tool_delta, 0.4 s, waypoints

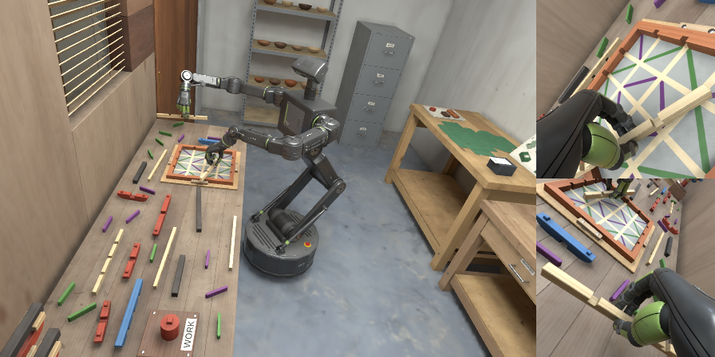R -361 874 1911, 1 100 0, 9 0 -100, 8, tips 15 35 125, 24 57 125, 6 57 126, -10 43 56, -22 41 51. L -142 934 1511, 0 100 -10, 98 -3 -22, 8, tips 15 -35 124, 24 -57 125, 6 -58 125, -10 -40 61, -21 -39 55. Base. Camera 984, 8 54 83, 99 -14 0

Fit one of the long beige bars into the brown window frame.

R501500500501499499492t500511497i499496499m500495498r500500500l501499501 L522500458500504488492t501491497i499505498m500504498r500499496l500499497 B500500500
